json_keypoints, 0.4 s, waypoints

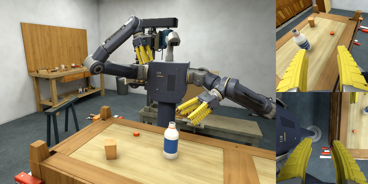R 330 -81 1389, -2 36 -93, 99 -15 -7, 61. L 606 192 1184, 41 -73 -55, -87 -49 1, 88. Camera 1377 244 1502, -90 -33 -27, -35 94 2
{"right": {"points": [331.5, -123.9, 1500.9, 289.8, -75.1, 1391.8, 369.6, -87.4, 1385.8]}, "left": {"points": [557.4, 279.4, 1250.6, 559.3, 165.3, 1184.8, 653.5, 218.8, 1184.1]}}

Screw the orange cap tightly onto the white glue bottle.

{"right": {"points": [416.7, -56.9, 1436.6, 387.7, -64.8, 1313.7, 466.7, -51.7, 1320.5]}, "left": {"points": [576.5, 265.6, 1203.5, 623.7, 152.3, 1155.8, 695.0, 233.5, 1156.0]}}
